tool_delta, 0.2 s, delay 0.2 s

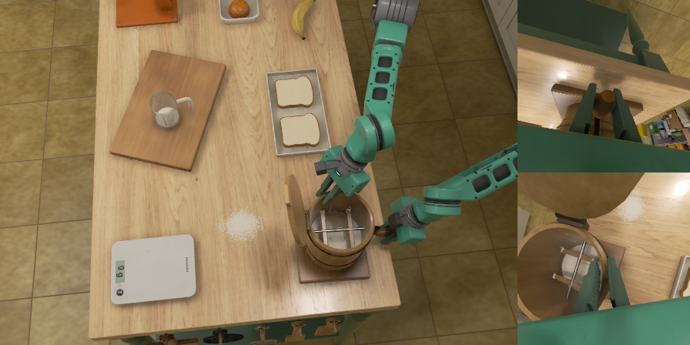R 134 1228 511, -40 87 -28, -57 0 82, 14. L 304 1375 467, -40 91 -5, 10 -1 -100, 25. Base. Camera 1402, -1 90 43, 100 2 0

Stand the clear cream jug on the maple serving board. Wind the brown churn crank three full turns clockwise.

R500502501500500498493 L493543485501500500490 B500500500
